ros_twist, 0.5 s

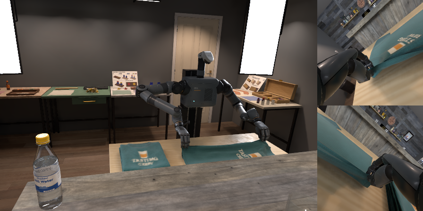R 484 -270 72, 33 0 -95, 95 1 33, 0, tips 17 46 120, 25 60 124, 6 60 124, -13 54 121. L 490 331 75, 33 0 -94, -94 1 -33, 0, tips 18 -44 121, 25 -60 124, 6 -60 124, -13 -54 121. Base. Camera 1677 -775 729, -93 24 -28, 24 97 3

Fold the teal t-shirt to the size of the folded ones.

right_twist: {linear: {x: -0.056, y: -0.006, z: -0.039}, angular: {x: 0.00, y: -0.07, z: -0.02}}
right_gripper: {position: 0.000}
right_thumb: {thumb_x: 0.000, thumb_y: 0.000, thumb_z: 0.000}
right_index: {index_x: 0.000, index_y: 0.000, index_z: 0.000}
right_middle: {middle_x: 0.000, middle_y: 0.000, middle_z: 0.000}
right_ring: {ring_x: 0.000, ring_y: 0.000, ring_z: 0.000}
left_twist: {linear: {x: -0.053, y: 0.001, z: -0.038}, angular: {x: -0.01, y: -0.07, z: 0.00}}
left_gripper: {position: 0.000}
left_thumb: {thumb_x: 0.000, thumb_y: 0.000, thumb_z: 0.000}
left_index: {index_x: 0.000, index_y: 0.000, index_z: 0.000}
left_middle: {middle_x: 0.000, middle_y: 0.000, middle_z: 0.000}
left_ring: {ring_x: 0.000, ring_y: 0.000, ring_z: 0.000}
cmd_vel: {linear: {x: 0.000, y: 0.000}, angular: {z: 0.000}}
